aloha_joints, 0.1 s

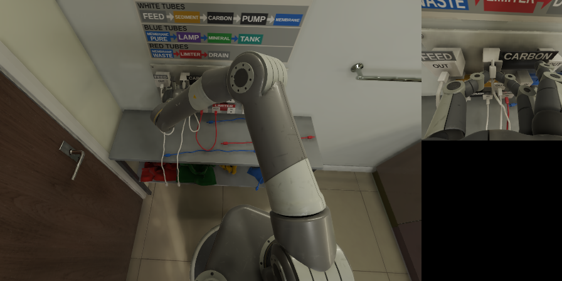R joints -33 62 36 95 71 -80 67, 594 558 1071, 89 23 -40, 25 -97 0, 7, tips 0 -15 174, 30 97 176, 0 15 177, -30 103 174. Torso joints 917. Base. Head 22 60. Camera 2 182 1770, 47 19 -86, 37 -93 0
[-0.581, 1.077, 0.631, 1.655, 1.240, -1.388, 1.175, 0.04, 0.000, -0.015, 0.174, 0.030, 0.097, 0.176, 0.000, 0.015, 0.177, -0.030, 0.103, 0.174, 0.917, 0.000, 0.000, 0.000, 0.382, 1.044]

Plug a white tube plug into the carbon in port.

[-0.581, 1.076, 0.631, 1.660, 1.245, -1.388, 1.176, 0.00, 0.000, 0.006, 0.165, 0.030, 0.097, 0.176, 0.000, -0.019, 0.159, -0.030, 0.109, 0.170, 0.917, 0.000, 0.000, 0.000, 0.382, 1.043]
